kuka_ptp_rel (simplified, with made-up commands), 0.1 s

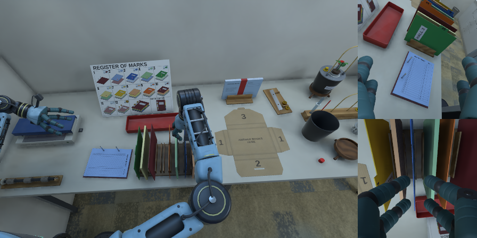R joints 85 65 -79 81 90 -94 -78, 517 -404 230, 2 7 -100, -6 100 7, 17, tips 19 -17 131, 19 17 131, -19 17 131, -19 -17 131. L joints 42 21 -12 75 -94 97 -127, 553 117 240, -1 -87 -49, -87 -24 43, 112, tips 19 66 131, 19 -66 131, -19 -66 131, -19 66 131. Torso joints 740. Base. Camera 106 -427 909, 58 6 -81, 6 -100 -3

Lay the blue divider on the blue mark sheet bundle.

R: PTP_REL {A1 -0.12, A2 -0.06, A3 0.09, A4 -0.07, A5 -0.07, A6 0.04, A7 -0.01}
R: GRIP(17.0)
